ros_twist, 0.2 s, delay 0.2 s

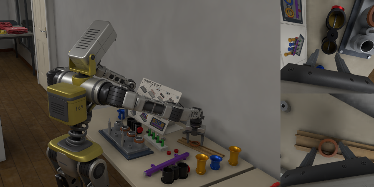R 574 -386 29, 17 5 -98, 27 -96 0, 74. L 552 93 93, 0 -1 -100, -92 39 0, 52. Base. Camera -1026 -1138 931, 76 56 -33, 60 -80 2

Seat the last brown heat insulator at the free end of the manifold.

right_twist: {linear: {x: -0.005, y: 0.000, z: 0.025}, angular: {x: 0.00, y: 0.00, z: 0.01}}
right_gripper: {position: 0.050}
left_twist: {linear: {x: 0.006, y: -0.005, z: 0.010}, angular: {x: 0.00, y: 0.04, z: -0.04}}
left_gripper: {position: 0.052}
cmd_vel: {linear: {x: 0.000, y: 0.000}, angular: {z: 0.00}}
